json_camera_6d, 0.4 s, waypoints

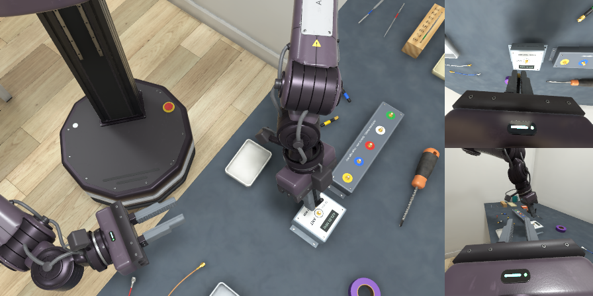R -84 112 690, 89 -42 19, 46 76 -46, 24. L 176 104 779, 26 68 69, 72 -61 33, 7. Camera 869, 0 -40 -92
{"right": {"position": [-0.084, 0.112, 0.690], "rotation": [-0.053, -0.493, -0.868, 0.457, 0.761, -0.460], "gripper": 0.024}, "left": {"position": [0.176, 0.104, 0.779], "rotation": [-0.648, -0.403, 0.647, 0.715, -0.614, 0.334], "gripper": 0.007}}

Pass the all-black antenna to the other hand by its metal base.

{"right": {"position": [-0.092, 0.116, 0.684], "rotation": [-0.054, -0.495, -0.867, 0.456, 0.760, -0.462], "gripper": 0.024}, "left": {"position": [0.194, 0.121, 0.818], "rotation": [-0.752, -0.232, 0.617, 0.519, -0.786, 0.337], "gripper": 0.000}}
